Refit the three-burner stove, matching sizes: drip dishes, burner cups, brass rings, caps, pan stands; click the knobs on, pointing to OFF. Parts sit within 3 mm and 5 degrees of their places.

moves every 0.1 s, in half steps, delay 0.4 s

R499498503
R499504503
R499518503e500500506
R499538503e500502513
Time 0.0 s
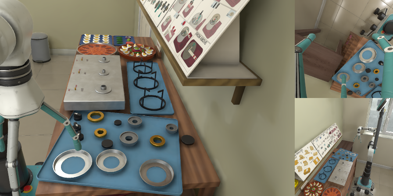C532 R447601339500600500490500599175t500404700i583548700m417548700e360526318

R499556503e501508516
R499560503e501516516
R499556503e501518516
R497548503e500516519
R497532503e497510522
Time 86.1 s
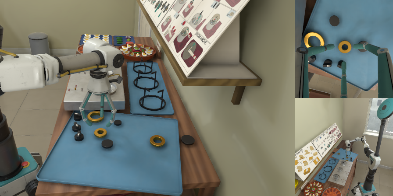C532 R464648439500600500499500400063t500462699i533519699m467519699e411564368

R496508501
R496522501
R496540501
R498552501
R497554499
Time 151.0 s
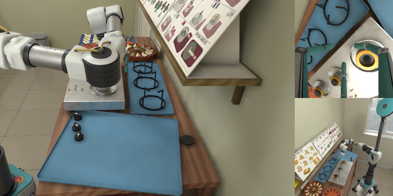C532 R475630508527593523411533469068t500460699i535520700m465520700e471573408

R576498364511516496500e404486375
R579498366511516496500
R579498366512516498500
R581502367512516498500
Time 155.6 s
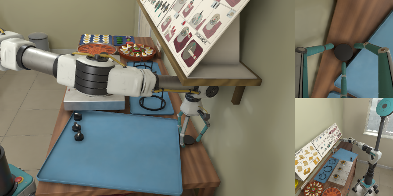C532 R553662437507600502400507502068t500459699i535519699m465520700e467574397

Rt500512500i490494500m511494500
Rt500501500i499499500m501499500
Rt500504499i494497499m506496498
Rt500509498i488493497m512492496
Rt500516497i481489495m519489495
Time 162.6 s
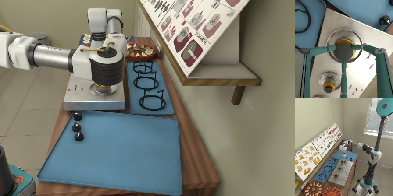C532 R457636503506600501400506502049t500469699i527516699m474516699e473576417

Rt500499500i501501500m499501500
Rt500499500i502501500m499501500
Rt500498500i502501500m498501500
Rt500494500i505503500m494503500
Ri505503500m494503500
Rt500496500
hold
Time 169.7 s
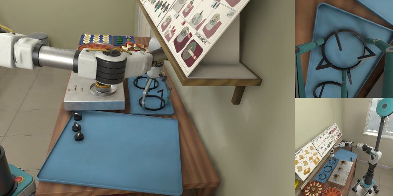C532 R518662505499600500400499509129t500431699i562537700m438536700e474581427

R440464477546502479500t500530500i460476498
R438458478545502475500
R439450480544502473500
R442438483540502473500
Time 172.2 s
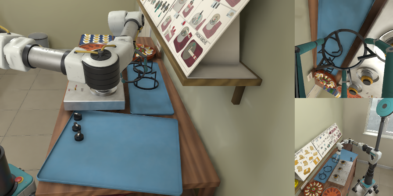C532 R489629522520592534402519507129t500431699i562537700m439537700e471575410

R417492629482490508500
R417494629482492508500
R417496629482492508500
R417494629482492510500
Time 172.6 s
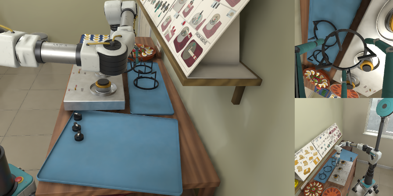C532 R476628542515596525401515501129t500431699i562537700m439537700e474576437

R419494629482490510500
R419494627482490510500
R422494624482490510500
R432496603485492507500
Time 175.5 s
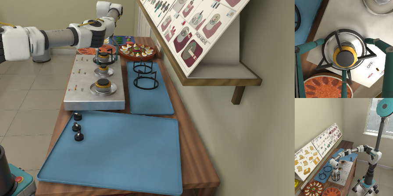C532 R445646590500600500401500486129t500431699i562537700m439537700e446579501

R497496497
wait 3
Rt500522501i470481500m529483500
Rt500507501i490494501m510494501
Rt500499500i501500500m499500500
R497494497t500499500i501501500m499501500
R497486497t500499500i501501500m499501500
R497474497t500498500i501501500m499501500
R496454499t500493500i505502500m495503500
R496436499t500491500i506503500m493503500
R497424499t500494500i504501500m495501500
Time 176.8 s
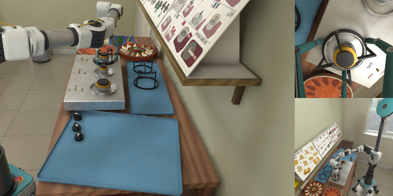C532 R445646590500600500401500486133t500429699i564538699m437538700e446580500

R501418496499498498500m499500500
R512422486503492497500
R529430472506486492500t500497500i503501500m498501500
R554448453511474488500t500494500i505503500m494503500
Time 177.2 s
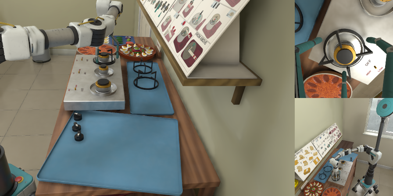C532 R445641590500600500401500486145t500422699i568540700m432541700e446577500

R576464436515466482500
R589480423516460478500
R594486420517456476500
R595494417517456474500
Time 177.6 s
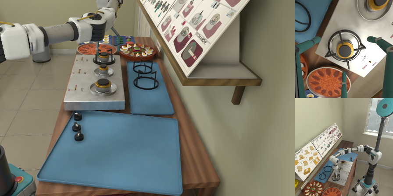C532 R447629589501600502401502483149t500419699i570540700m430541700e448571499

R596498419514456472500
R595508417514456470500
R596516419511456469500
R596530419511458469500
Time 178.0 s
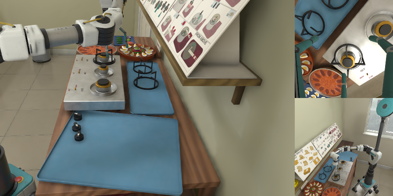C532 R460625580510599511407514465160t500414699i575543699m425544700e459571484

R596542419511458467500
R594554420510460465500
R593560422508460466500
R577556433505466471500
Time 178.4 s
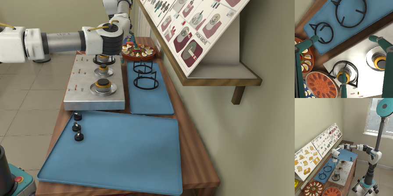C532 R476626568521595522421530447160t500414699i575543699m425544700e469573464

R559544448505474477500
R534528468503484484500
Re500496475
hold
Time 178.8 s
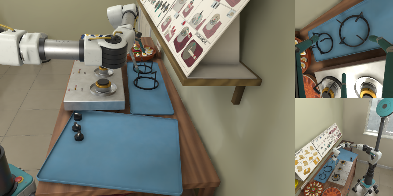C532 R492633557531589533441545434160t500414699i575543699m425544700e473576444

R499498498
hold
hold
R499510498501500502500
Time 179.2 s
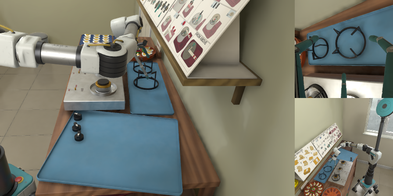C532 R500639551536585539454552428160t500414699i575543699m425544700e474578433

R502524499
R508548499504498505500
R514564504506498511500
R525570505502496520500
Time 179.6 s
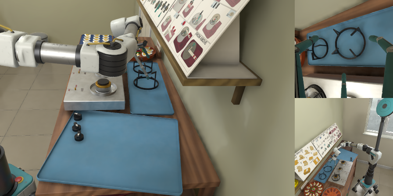C532 R500639551536585539454553428160t500414699i575543699m425544700e474577433

R535566510496496527500
R540554514485496532500
R540540519475496533500
R533532523464498532500
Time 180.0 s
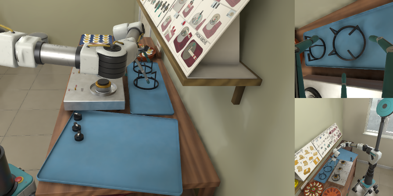C532 R502647551533585540453552429160t500414699i575543699m425544700e474579432

R524526524459498528500
R516524524455500525500
R511522522454500521500
R508520518461500517500
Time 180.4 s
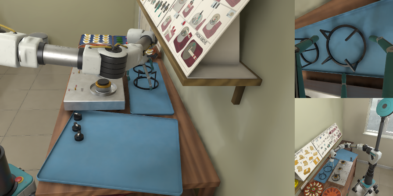C532 R507655553520591535448540425160t500414699i575543699m425544700e473583439

R506516511470500512500
R501508504481500506500
Ri499497501
Ri499497501
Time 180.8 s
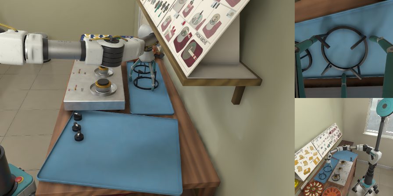C532 R510660555504599511444511418161t500414699i575544699m425544700e469583463

Rt500503500i497497500m502499499
Rt500509500i493495500m507496500
Rt500512500i490494500m510494500
Rt500506501i492496502m508495502
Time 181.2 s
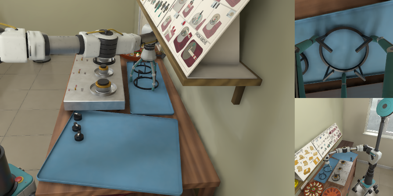C532 R510662556500600500444500417161t500414699i575544699m424544700e461582480

Rt500518502i476487503m525486503
Rt500531502i461478501m540477501
Rt500535500i456475499m545474499
hold
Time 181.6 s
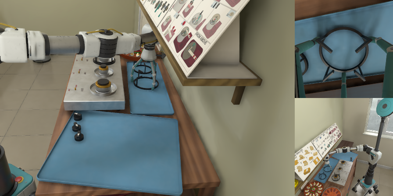C532 R510662556500600500444500417144t500422699i568539699m431540699e461582481

R495498497502500499500t500533501
R494496495508500499500t500532501
R489492493514500498500i456474499
R484484490526500496500
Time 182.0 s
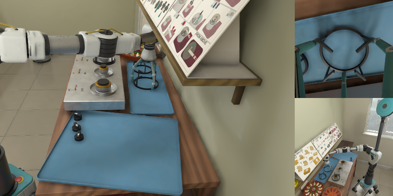C532 R510662556500600499444499417140t500425699i567538700m432540700e461582481

R479476486536500495500
R474470485545500490500i455476499m543472499
R469468483548502487500
R464468484546502481500
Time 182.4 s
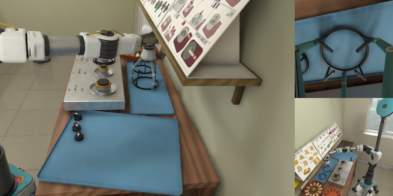C532 R510662556501600503444502417140t500425699i567538700m433540700e462582478

R460468487543502476500
R458468488538504469500i454477499m541471500
R457464491531504465500
R458452494521504466500
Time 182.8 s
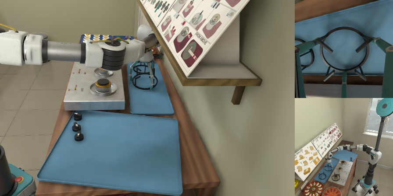C532 R508658555507597523445522420140t500425699i568538700m434540700e470584457

R461440498509504470500
R470436499502504479500i457474499m544473499
R479442498498504486500
R487460498
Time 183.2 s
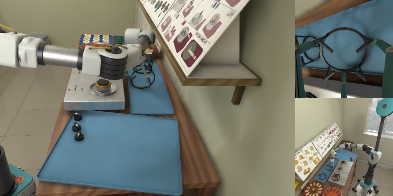C532 R503653554522589540449545427140t500426699i566540700m432539700e473583438

hold
hold
hold
R497494499i457474499m545474499
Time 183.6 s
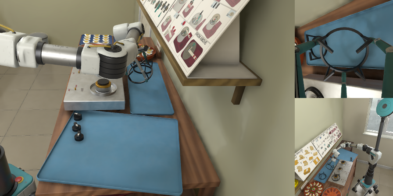C532 R500645554533585541453553429140t500426699i566539700m432539700e474580435

hold
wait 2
R492480494498500501500
R485462486494500502500
R471438469489496504500
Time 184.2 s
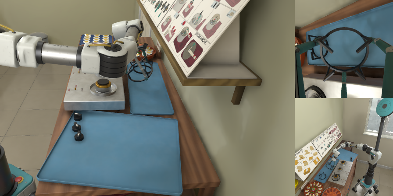C532 R500643554534585540453552429140t500426699i566539700m432540700e474580435

R457424451485494507500
R440424431480492510500e501468470
R427432416475490514500
R420448406472490517500
R414464401473488519500
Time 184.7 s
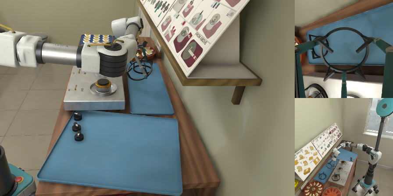C532 R499639552533586538453550427140t500426699i566539700m432540700e474578435

R413476400473488519500
R413486398471488520500
R411490398471488520500
R411492398471488520500
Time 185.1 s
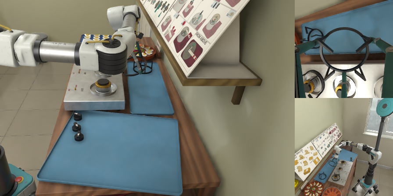C532 R489630541526592530454539420140t500426699i566539700m432540700e474574430

R413494398471488522500
R415494399473488521500
R426496414476490518500
R443496434481492514500
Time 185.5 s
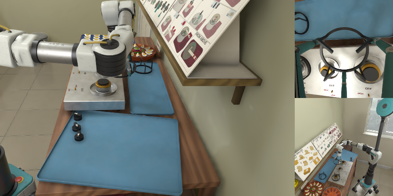C532 R475627524515597518456523413140t500426699i566539700m432540700e474572425

R464496459
hold
hold
hold
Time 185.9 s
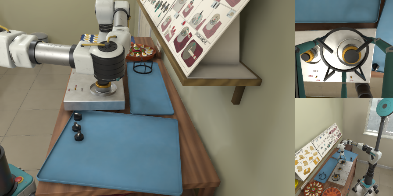C532 R462627508504600505460506408140t500426699i566539700m432540700e473572419

hold
hold
R496506499
R496516499501502502500
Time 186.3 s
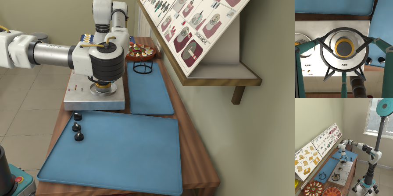C532 R458627503501600500462500407140t500426699i566539700m432540700e473573418

R496534499
R497546499i456476499m544472499
R497556499
R496560499
R496556499
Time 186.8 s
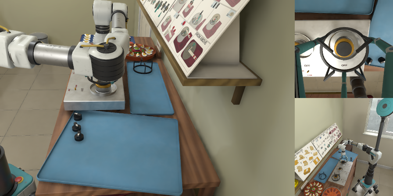C532 R458629503500600500462500408140t500426699i566539700m432540700e473573418

R496548499
R496536499
R497528499i457475499m545474499e499498490
R497520499
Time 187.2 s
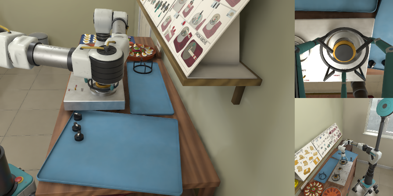C532 R458638503499600500461499408140t500426699i566539700m432540700e473575416

R497514499
hold
hold
hold
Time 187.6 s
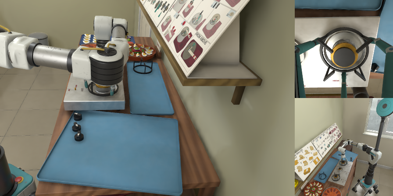C532 R457644503499600500461499408140t500426699i566539700m432540700e472576416

hold
hold
Rt500524502i467481501m534480502
Rt500508501i489494502m511493502
R497494499t500499500i501500500m499500500
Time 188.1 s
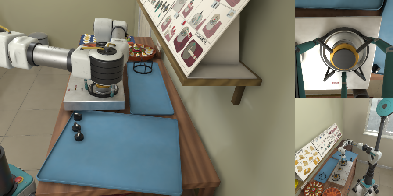C532 R457646503500600500461499408140t500426699i566539700m432540700e472575416

Rt500499500i501501500m499501500
R497488499t500498500i501501500m499501500
R496478499t500498500i502501500m499501500
R496462499t500493500i505502500m496502500
R497448499t500491500i506503500m494503500
R497436499i504502500m496501500
R497430499m500499500
R496428499
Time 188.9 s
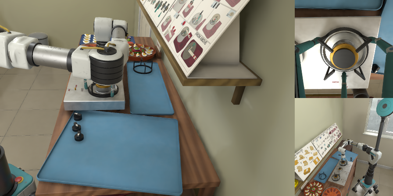C532 R457645503499600500461500408146t500423699i569541700m430542700e472575416

R498428501t500504500i498499500
R496438501t500509500i494496500m505497500
R497452499t500503500i495497500
R497470499t500505501i494496501m508495501
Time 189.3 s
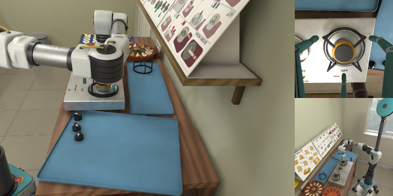C532 R457637503499600500461500408160t500414699i575543700m425544700e473574416

Rt500503500i500500499m501500500
Rt500505500i497498500m503498500
Ri498499499m502499499
Rt500506501i491495501m508495501
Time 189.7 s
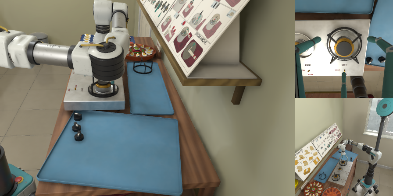C532 R457627503499600500461500408147t500420699i569540700m430540700e473572417

Rt500501500i499499500m500500499
Rt500499500m499501500 B501500500
B506504500
B516511500
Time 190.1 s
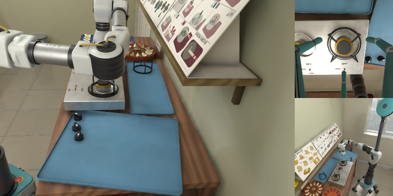C532 R458625503499600500461500408139t500424700i566538700m434538700e473572418

B528520500
R492496507499500498500 B538528500
B546534500
B550537500
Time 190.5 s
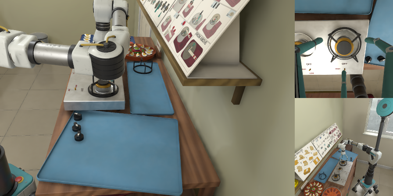C532 R458625503499600500461500408137t500425700i565537700m435538700e473572419

B552537500
B550536500
B546532500
B539527500
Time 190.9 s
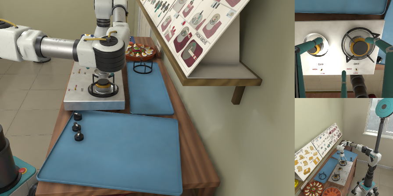C532 R456626518499600500461500408137t500425700i565537700m435538700e470572437

B530520500
B518513500
hold
hold
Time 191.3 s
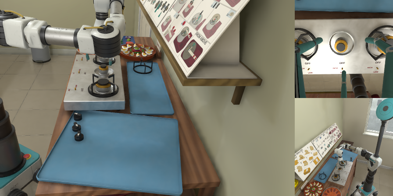C532 R450625547500600500461500408137t500425700i565537700m435538700e466572462

R499498496
hold
hold
hold
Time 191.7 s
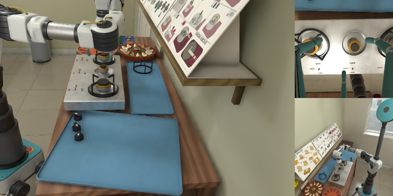C532 R449625558500600500461500408137t500425700i565537700m435538700e464572471

hold
hold
hold
hold
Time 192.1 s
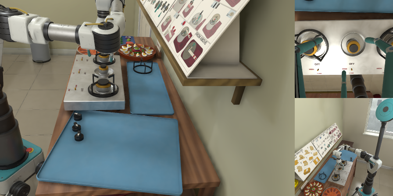C532 R450626557500600500461500408137t500425700i565537700m435538700e465572471

R507494508505502494500
R521490521510502491500
R544486539517504482500
R564484557524506476500
R579486571529508472500
